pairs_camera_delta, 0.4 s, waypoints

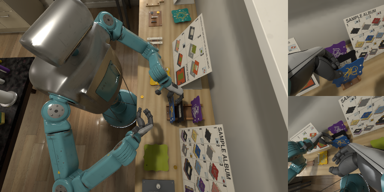R -4 73 631, -13 -78 61, 80 28 53, 20, tips 15 29 125, 22 64 125, 4 64 126. L 173 32 745, 1 68 73, -100 0 2, 18, tips 15 -30 124, 21 -63 126, 4 -63 125. Base. Camera 1718, -6 -32 -95

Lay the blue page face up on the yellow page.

R: position x=+0 y=+0 z=+0 thumb thumb_x=+0 thumb_y=+0 thumb_z=+0 index index_x=+0 index_y=+0 index_z=+0 | L: position x=+1 y=+13 z=+18 grip=-15 thumb thumb_x=+0 thumb_y=-7 thumb_z=+0 index index_x=+0 index_y=+9 index_z=+0 middle middle_x=+0 middle_y=+8 middle_z=+0 | base forward=+0 left=+0 turn_left=+0.0
